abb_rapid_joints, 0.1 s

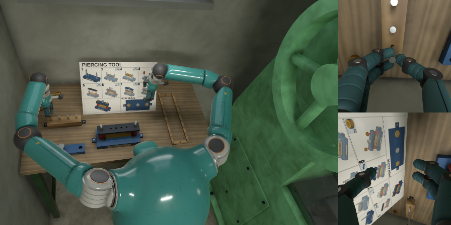R joints 98 58 -77 102 86 -77 -105, 526 -136 203, 33 7 -94, -93 16 -32, 60, tips 0 -39 145, 12 38 147, -12 38 146. L joints 79 57 -63 60 87 -90 10, 580 356 110, 0 -1 -100, -99 16 -1, 0, tips 0 10 145, 12 -8 147, -12 -8 147. Torso joints 486. Base. Camera -326 287 1216, 52 -37 -77, -38 -91 18
T_ROB_R: MoveAbsJ [98.1,58.5,-76.6,101.9,85.6,-76.8,-105.1], vmax, fine, tool0;
T_ROB_R: g_MoveTo 60.3;
T_ROB_R: Set_thumb [0.0,-39.3,145.3];
T_ROB_R: Set_index [11.5,38.1,146.6];
T_ROB_R: Set_middle [-11.5,38.0,146.4];
T_ROB_L: MoveAbsJ [79.3,56.8,-63.1,59.6,87.2,-90.4,9.8], vmax, fine, tool0;
T_ROB_L: g_MoveTo 0.4;
T_ROB_L: Set_thumb [0.0,9.6,145.5];
T_ROB_L: Set_index [11.5,-7.7,146.6];
T_ROB_L: Set_middle [-11.5,-8.1,146.7];
Set_torso [486.0];
Set_base [0.0,0.0,0.0];

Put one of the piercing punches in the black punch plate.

T_ROB_R: g_MoveTo 61.2;
T_ROB_R: Set_thumb [0.0,-39.6,145.3];
T_ROB_R: Set_index [11.5,38.8,146.6];
T_ROB_R: Set_middle [-11.5,38.8,146.4];
T_ROB_L: MoveAbsJ [81.7,58.6,-62.7,64.0,88.5,-93.5,13.3], vmax, fine, tool0;
T_ROB_L: g_MoveTo 0.0;
T_ROB_L: Set_thumb [0.0,4.5,143.3];
T_ROB_L: Set_index [11.5,-3.4,145.1];
T_ROB_L: Set_middle [-11.5,-3.6,145.1];
